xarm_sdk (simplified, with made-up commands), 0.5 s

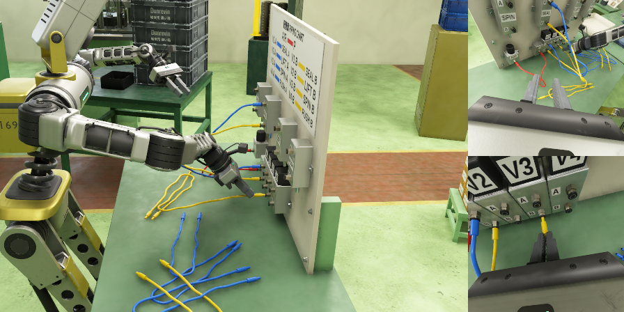R 575 -33 78, 66 2 -75, 2 -100 0, 4. L 379 340 280, 61 -61 -51, -71 -71 0, 26. Base. Camera 383 -1331 758, 10 91 -39, 99 -9 3
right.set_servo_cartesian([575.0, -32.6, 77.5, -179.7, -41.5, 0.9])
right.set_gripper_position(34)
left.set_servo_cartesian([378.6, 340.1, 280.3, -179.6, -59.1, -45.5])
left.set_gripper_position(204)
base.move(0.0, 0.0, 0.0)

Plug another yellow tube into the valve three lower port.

right.set_servo_cartesian([583.8, -33.9, 78.5, -180.2, -42.3, 1.0])
right.set_gripper_position(0)
left.set_servo_cartesian([378.6, 340.1, 279.9, -179.6, -59.1, -45.5])
base.move(0.1, 0.0, 0.0)
